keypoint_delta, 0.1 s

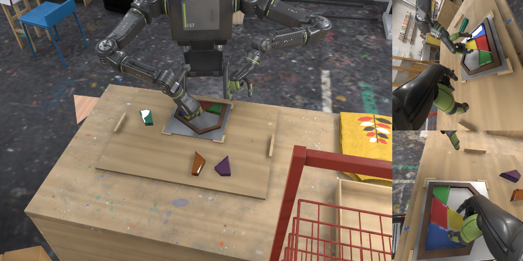R -61 1061 1179, 2 88 48, 76 29 -57, 32, tips 15 14 124, 15 79 125, 6 44 72, -10 41 61, -22 40 55. L 141 967 1152, 10 90 -43, 97 0 24, 42, tips 15 -8 125, 15 -86 125, 6 -44 74, -10 -40 66, -21 -39 59. Base. Camera 1111, -3 71 70, 100 4 0

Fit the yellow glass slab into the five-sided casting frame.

R496500503503501498496498503t500500500i500499500m500500501r500500502l500500502 L500500500504500501495500499t500500500i500500500m500500499r500500500l500500499 B500500500
